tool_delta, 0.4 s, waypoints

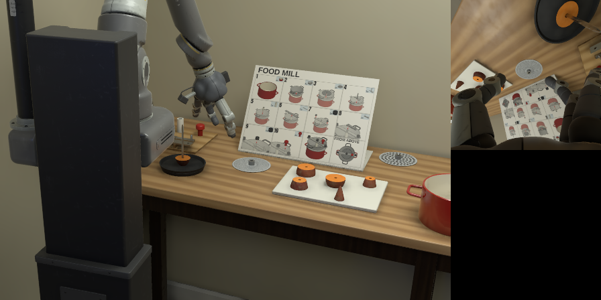R 3 629 1815, 29 94 18, -46 -3 89, 81, tips 0 -53 176, 30 122 159, 0 51 178, -30 124 157. Base. Camera 791, 1 36 93, 100 -2 0

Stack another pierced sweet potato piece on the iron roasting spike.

R400391561506518521500t500500500i500503497m500500500r500500500
